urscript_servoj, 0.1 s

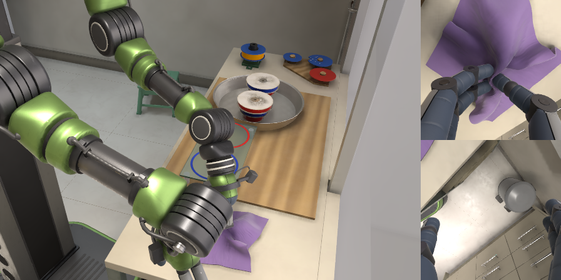R joints -1 41 39 17 -111 26, 646 -185 134, 10 -1 -100, 91 -41 9, 126, tips 0 -75 146, 12 74 147, -12 74 147. L joints -16 18 62 21 -44 147, 601 42 52, 0 0 -100, 78 -63 0, 0, tips 0 11 146, 12 -5 147, -12 -6 147. Torso joints 828. Base. Camera 868 -524 779, -37 70 -62, 87 49 4
servoj([-0.0146, 0.7137, 0.6844, 0.2894, -1.9333, 0.4554]) # right
rq_move(0) # right
set_thumb([0.000, -0.075, 0.146]) # right
set_index([0.012, 0.074, 0.147]) # right
set_middle([-0.012, 0.074, 0.147]) # right
servoj([-0.2814, 0.3127, 1.0817, 0.3672, -0.7696, 2.5617]) # left
rq_move(255) # left
set_thumb([0.000, 0.011, 0.146]) # left
set_index([0.012, -0.005, 0.147]) # left
set_middle([-0.012, -0.006, 0.147]) # left
set_torso([0.828])
set_base([0.000, 0.000, 0.0000])

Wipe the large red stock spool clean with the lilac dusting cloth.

servoj([-0.2687, 0.2649, 1.3361, 0.3114, -0.9672, 2.6474]) # left
set_thumb([0.000, -0.016, 0.130]) # left
set_index([0.012, 0.015, 0.135]) # left
set_middle([-0.012, 0.016, 0.135]) # left
set_base([0.000, 0.000, 0.0001])
